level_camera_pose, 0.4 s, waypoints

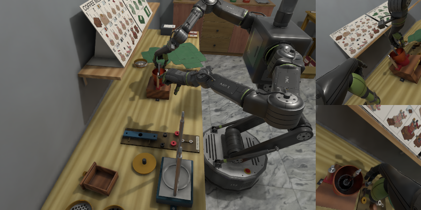R 16 599 1045, -2 100 0, -94 -1 33, 24, tips 15 27 124, 24 66 125, 6 65 126, -10 43 59, -22 40 54. L 48 542 765, -40 87 29, 70 49 -52, 65, tips 15 8 124, 15 -101 125, 6 -43 74, -10 -40 66, -21 -39 59. Base. Camera 760, 0 66 75, 100 0 0
R504650511498600500406499533024t500500500i500500500m500500500r500500500l500500500 L512636441460587529570549448065t500500500i500500500m500500500r500500500l500500500 B500500500

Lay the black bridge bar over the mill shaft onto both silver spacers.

R504650511498600500405499533024t500501500i500501500m501501500r500497505l501499505
